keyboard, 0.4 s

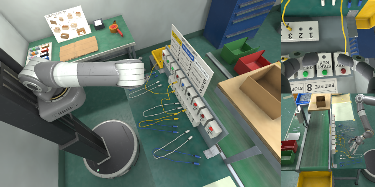R -60 806 706, 73 60 34, -35 -11 93, 34, tips 0 -30 158, 30 126 156, 0 28 160, -30 124 157. Base. Camera 1781, -11 83 54, 99 13 0

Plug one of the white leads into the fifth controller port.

> d28 f18 s87 q3 j1
